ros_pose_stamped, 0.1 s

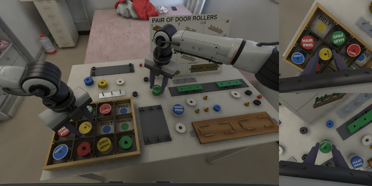R 537 -86 41, 0 -1 -100, -58 -82 1, 47. L 334 208 52, 0 0 -100, 81 -59 0, 50. Base. Head 0 52. Camera 146 0 503, 62 0 -79, 0 -100 0
right_pose: {position: {x: 0.5365, y: -0.0857, z: 0.0405}, orientation: {x: 0.953, y: -0.304, z: 0.000, w: 0.004}}
right_gripper: {position: 0.0469}
left_pose: {position: {x: 0.3337, y: 0.2079, z: 0.0524}, orientation: {x: 0.892, y: 0.451, z: 0.000, w: 0.000}}
left_gripper: {position: 0.0498}
base: {forward: 0.0000, left: 0.0000, turn_left: 0.000}
head: {pan: 0.001, tilt: 0.907}

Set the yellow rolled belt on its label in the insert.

right_pose: {position: {x: 0.5355, y: -0.0847, z: 0.0745}, orientation: {x: 0.953, y: -0.304, z: 0.000, w: 0.003}}
right_gripper: {position: 0.0409}
left_pose: {position: {x: 0.3427, y: 0.2070, z: 0.0814}, orientation: {x: 0.898, y: 0.440, z: 0.000, w: 0.000}}
